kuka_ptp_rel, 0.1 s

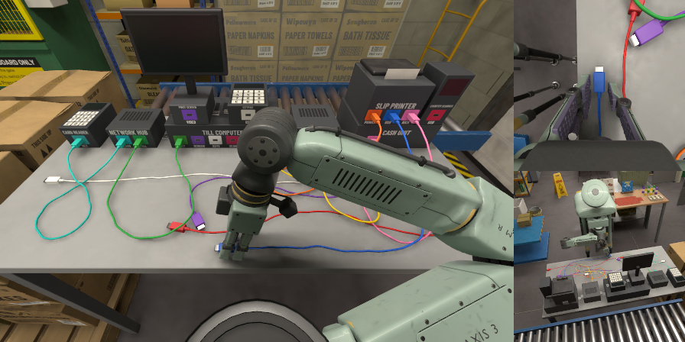R joints 77 95 -60 146 128 -90 -16, 442 48 22, -10 26 -96, 99 2 -10, 27. Torso joints 548. Base. Head 0 45. Camera 237 0 430, 71 0 -71, 0 -100 0

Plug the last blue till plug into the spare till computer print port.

PTP_REL {A1 0.08, A2 -0.23, A3 0.00, A4 -0.03, A5 -0.01, A6 -0.08, A7 -0.24}
GRIP(0.2)
